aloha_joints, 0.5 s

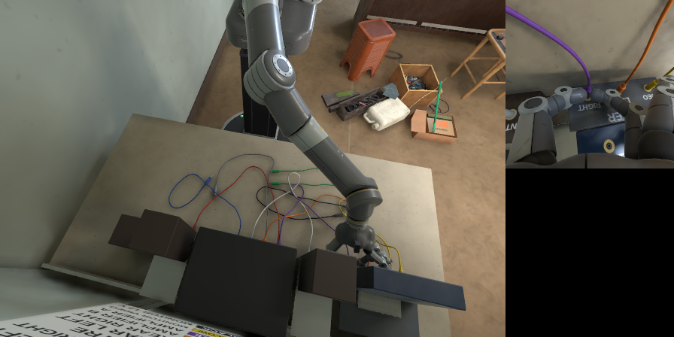R joints -10 93 56 61 77 -48 -162, 756 457 31, 56 20 -81, -5 98 21, 4, tips 0 -17 159, 30 120 161, 0 10 161, -30 123 158. Torso joints 897. Base. Camera 876 158 863, -42 -10 -90, -22 98 0
[-0.174, 1.616, 0.983, 1.059, 1.344, -0.839, -2.827, 0.03, 0.000, -0.017, 0.159, 0.030, 0.120, 0.161, 0.000, 0.010, 0.161, -0.030, 0.123, 0.158, 0.897, 0.000, 0.000, 0.000]

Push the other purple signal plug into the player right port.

[-0.170, 1.613, 0.968, 1.079, 1.294, -0.829, -2.792, 0.06, 0.000, -0.020, 0.159, 0.030, 0.121, 0.160, 0.000, 0.013, 0.161, -0.030, 0.123, 0.158, 0.897, 0.000, 0.000, 0.000]
